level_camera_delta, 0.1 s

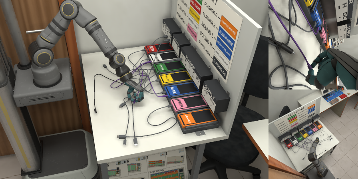R -9 930 994, -12 88 -45, 96 0 -27, 1, tips 15 28 91, 16 45 92, 5 38 55. Base. Camera 1760, -1 65 76, 100 1 0

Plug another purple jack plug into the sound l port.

R506486514498487501499t501504499i500497498m500500500 B500500500
